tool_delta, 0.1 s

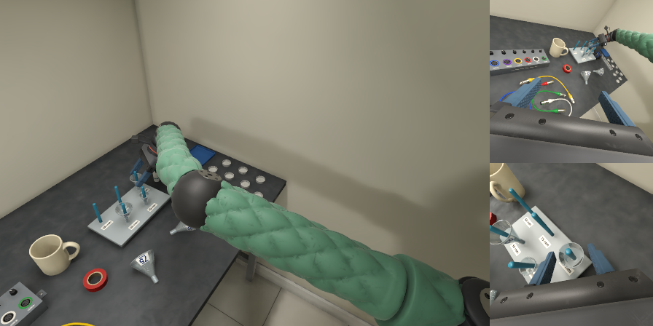R -342 754 775, -57 76 -33, -51 0 86, 61. L -329 548 99, -14 52 84, 90 -29 33, 110. Camera 837, 5 64 76, 100 -8 0

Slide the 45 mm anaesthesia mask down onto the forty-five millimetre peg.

R516500481500500500500 L500500500500500500500
